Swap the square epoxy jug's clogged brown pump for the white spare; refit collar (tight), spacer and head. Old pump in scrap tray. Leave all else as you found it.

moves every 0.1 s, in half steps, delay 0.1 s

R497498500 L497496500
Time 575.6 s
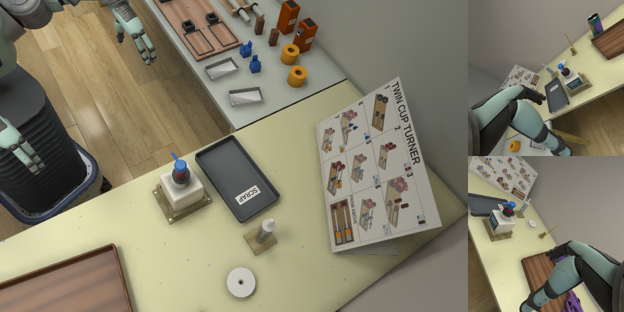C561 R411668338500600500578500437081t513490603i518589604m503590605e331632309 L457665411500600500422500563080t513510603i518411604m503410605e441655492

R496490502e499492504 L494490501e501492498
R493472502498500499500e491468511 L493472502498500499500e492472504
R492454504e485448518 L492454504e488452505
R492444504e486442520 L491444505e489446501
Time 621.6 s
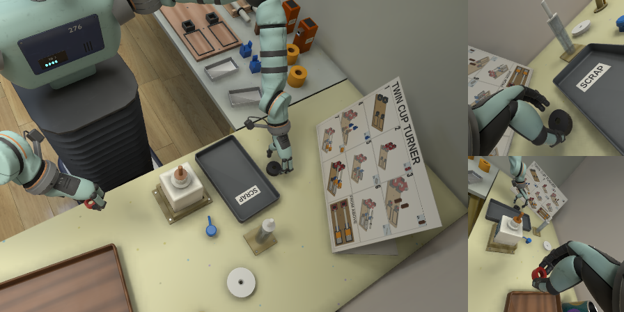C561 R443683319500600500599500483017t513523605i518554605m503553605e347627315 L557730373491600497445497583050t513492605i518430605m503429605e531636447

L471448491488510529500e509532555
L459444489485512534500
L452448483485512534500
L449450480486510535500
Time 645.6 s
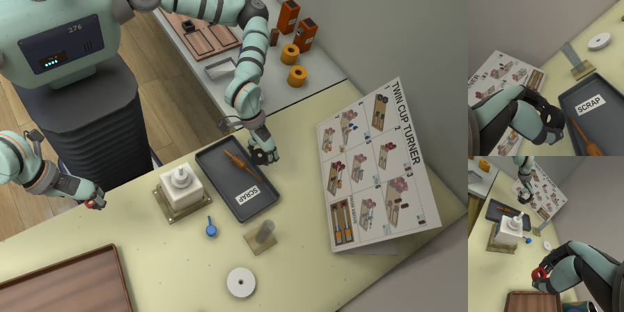C561 R443683319500600500599500483018t513523605i518554605m504553605e347628315 L537710366501600500419501558037t513488604i518437605m503438605e532668452

L421432473500472500500
L422432474500470500500
L419436472500470500500
L415446471500470500500
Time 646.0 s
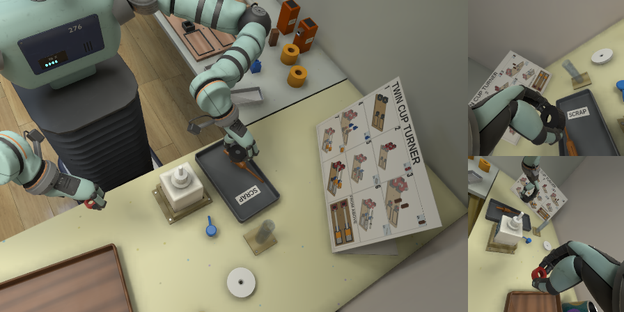C561 R443683319500600500599500483018t513523605i518554605m504553605e347628315 L521696360501600500408501539037t513488604i519438606m504438605e530658434

L409460468500470503500e463408407
L405472467500470503500e448394407
L402482468502472501500e425374409
Re501502498 L407494471500474500500e396352418
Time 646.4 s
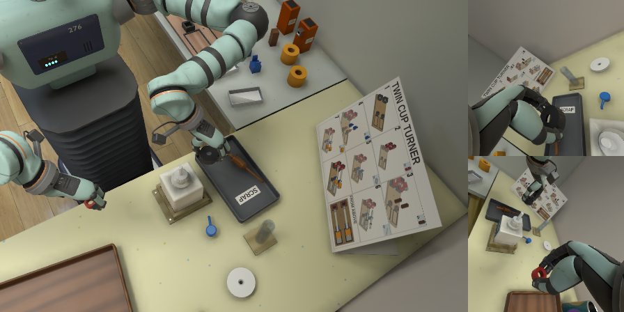C561 R443683319500600500598500483018t513523605i518554605m504553605e347628315 L500689352500600501402500518037t513488604i519438606m504438605e519635414

L436504480498476499500e398378441
L465510489497482500500e424430463
L487508497499490502500e461472481
hold
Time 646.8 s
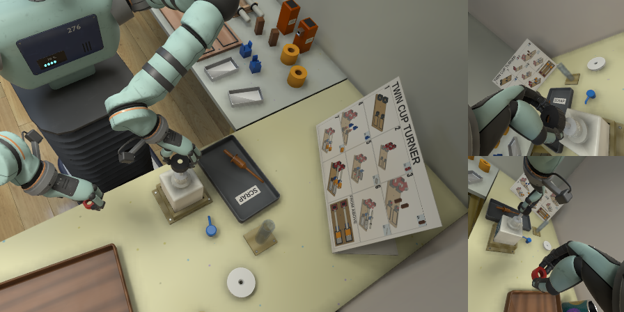C561 R443683319501600500599499483018t513523605i518554605m504553605e347627315 L488691348501600500400501502037t513488604i519438606m504438605e502616404

Lt500484498i499510498m500506498
L500498503t500487498i499508498
hold
hold
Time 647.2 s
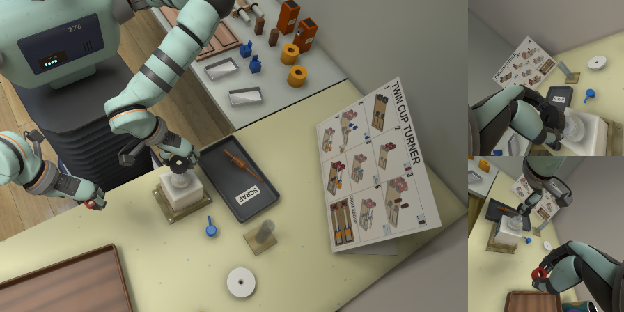C561 R443683319500600500599500483018t513523605i518554605m504553605e347628315 L488691348500600500400500501038t513489604i518438605m503438605e502616404

L502508504500486500500t501486498m500505499e471482488
L505518504500472500500e440464478
L503518503500468500500t501485498e431468474
L503518503500466500500t501483497i499509498m501506498e435478475
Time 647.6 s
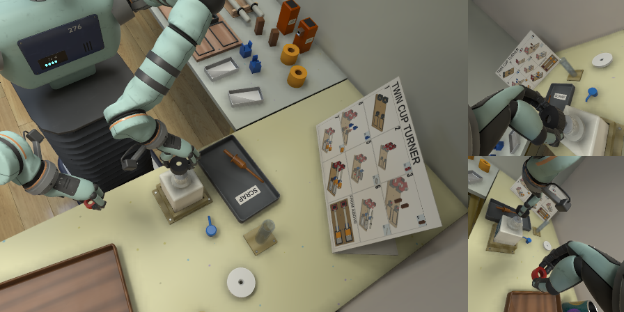C561 R443683319500600500599500483018t513523605i518554605m504553605e347628315 L489695348500600500401500488038t513489604i518438605m503438605e492610401

L502522504500466500500t501481497i499511498e438492471
L502526504500468500500t501480497m501507498e445502472
L502530504500470500500e449512470
L500528503498474499500e459516474
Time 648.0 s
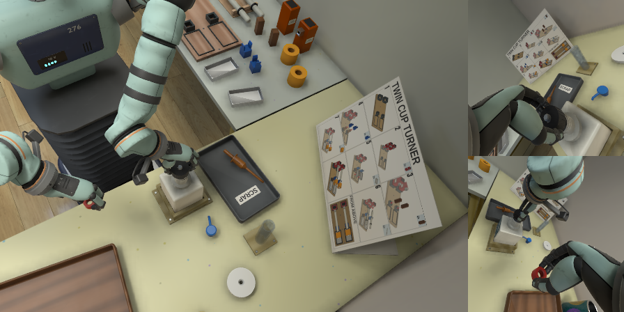C561 R443683319500600500599500483018t513523605i518554605m504553605e347628315 L489700348500600501407500463037t513488604i518438605m503438605e479610395

L500516503498484499500e477514484
Le492506494
L499498504
hold
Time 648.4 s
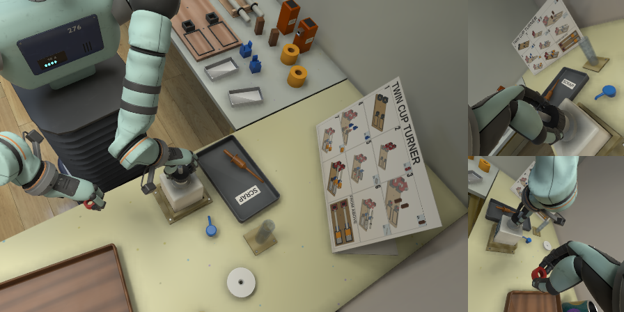C561 R443683319501600500599499483018t513523605i518554605m504553605e347627315 L489704348501600500411501454038t513488605i518438605m504438605e476611393

hold
hold
L500498503500546500500t501476495i499515496m500509497
L500498503500590500500t501475494i499516496
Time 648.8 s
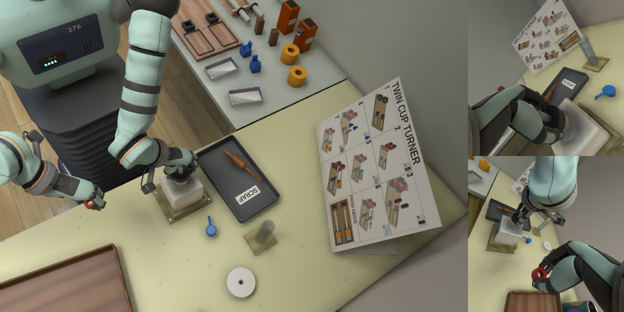C561 R443683318501600500599500483018t513523605i518554605m504553605e347628315 L489704348501600500406501467037t513488605i518438605m503438605e477609394

L501498506500604503500m500510497
L501498506500606503500t501474494
L501500506500608500500e593504551
L499500504500608500500e619528563
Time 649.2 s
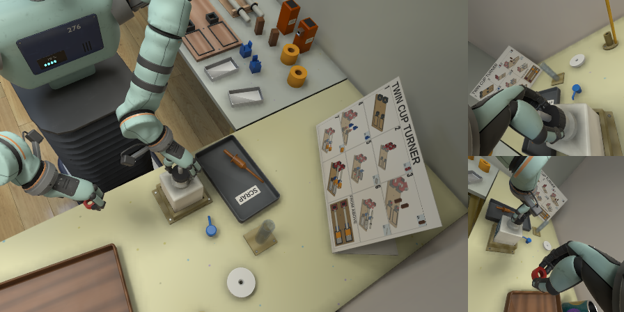C561 R443683319501600500598499483018t513523605i518554605m504553605e347628315 L489704348500600501410500545037t515488605i518438605m503439605e491606404

L501498506499606502500t498475494m501509498
Ri500495499m500498500 L502498507499606502500
L502500507500606500500
L502500507500602500500e544516550
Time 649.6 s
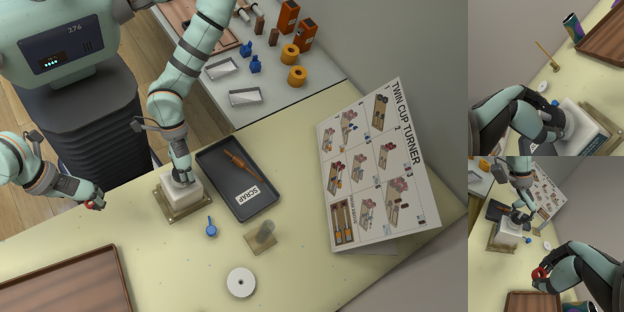C561 R443683319501600500598499483018t513524605i518555606m504553606e347628315 L489704348501600500470500595037t515487604i518437605m503438605e512613419

L502500507499578502500
L503500505500550503500e486482498
L502500504502536501500t498476495i499517496m501510497
L502500504500534500500
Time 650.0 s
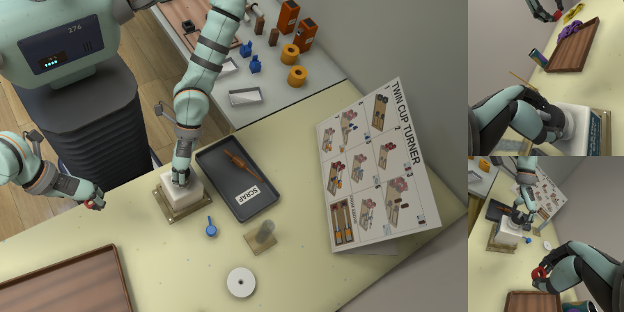C561 R443683319500600500599500483018t513524605i519555606m504553606e347628315 L489704348500600500515500599037t514487604i518437605m503438606e511609421

L503500503500534500500
L503498503500538500500e459480468
L503498503498562499500e491508479
L503500505500590500500e508528478
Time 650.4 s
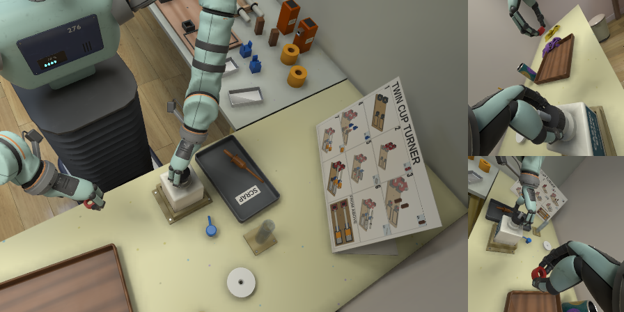C561 R443683319501600500599499483018t513524605i519555606m504553606e347628315 L488704348500600499548501588037t512488605i518438605m503438605e504606416

L503500505501602498500e526552478
R500498503 L505500504501606498500e538572480
L505500504501606498500e536586473
L506500502500606500500e513580459
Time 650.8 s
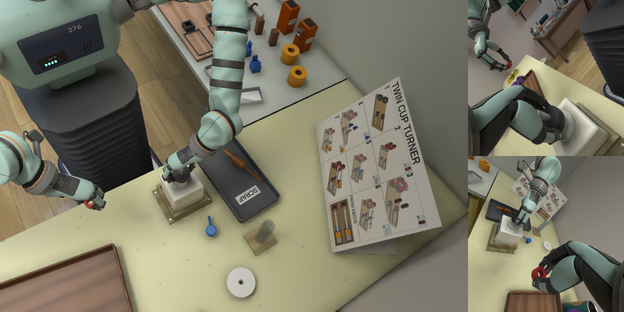C561 R443683319500600500598500483018t513524605i519555606m504553606e347628315 L488704348500600500596500527037t511488605i518438605m503438605e511619412

L506500502500606500500
L504500501500606500500
L503500500500606500500
L501500498500606500500
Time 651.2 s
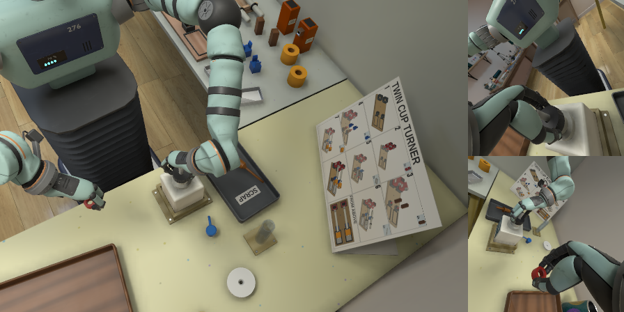C561 R443683319501600500598499483018t513524605i519555606m504553606e347628315 L489704349500600501587500450037t511487605i518438605m503437605e504629399

L500500500499606502500
L500500500499606502500
L497500500498608499500t503476494m501511497
L497500500498608499500
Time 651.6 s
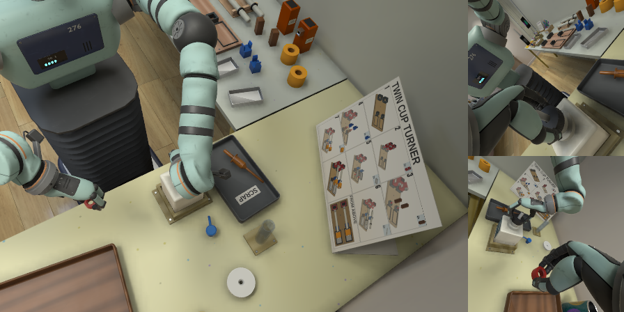C561 R443683319500600500599500483018t513524605i519555606m504553606e348628315 L489704348500600500525500403037t511487605i518438605m503437605e492630390

Rm500497498 L499500502500608500500
L499500502500608500500
L499500502500608500500
L497500503502608501500
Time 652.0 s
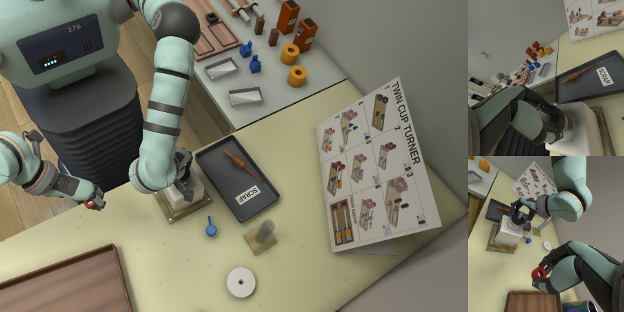C561 R443683319501600500599500483017t513524605i519555606m504553605e347628315 L489705348501600500447500415037t513488605i518438605m503438605e485622390

L497500503502608501500
L497500503499608502500
L497500503500606503500
L496500505502606501500
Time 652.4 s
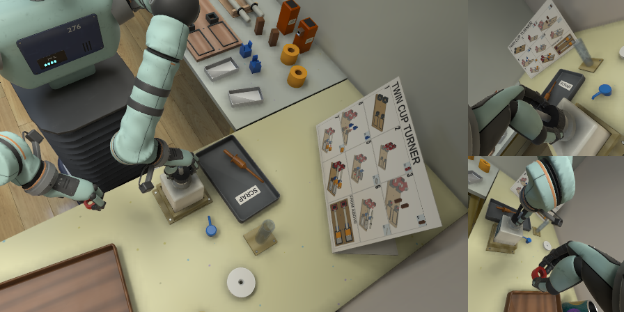C561 R443683319501600500599499483017t513524605i519555606m504553605e347628315 L489705348501600500402501479037t513488604i518438605m503438605e486612396

L498500506502608501500
L498500506500608503500
L498500506500608503500t498475494
L499500507502606501500e566498555
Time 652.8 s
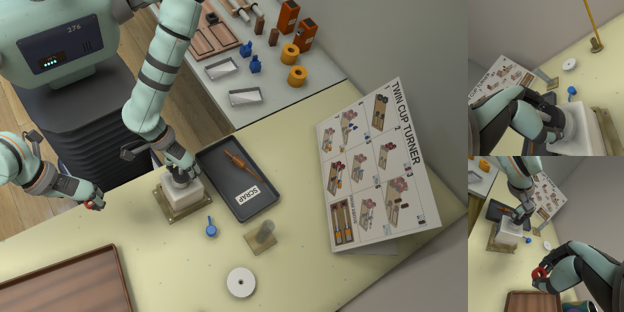C561 R443683319501600500599499483017t513524605i519555606m504553605e347628315 L489705347500600500418500557037t514488604i518438605m503438605e494606406

L499500507502606501500e588522563
L499502507502608501500e603544573
L501500508500608503500
L502502510500606503500
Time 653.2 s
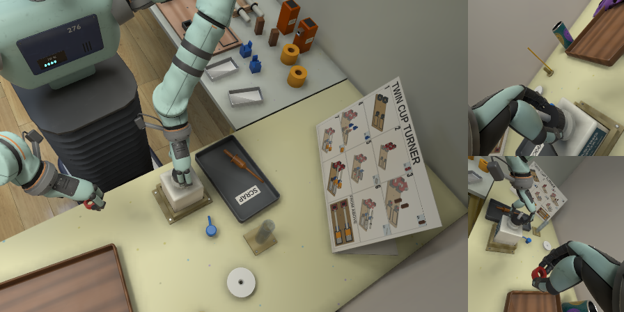C561 R443683319501600500598500483017t513524605i519555606m504553605e347628315 L489705348501600501484499599037t513487604i518437605m503438605e511611419

L502502507499594502500
L502500501497578500500e447468464
L503500503499570502500e463488464
L503500505502582501500e487514468
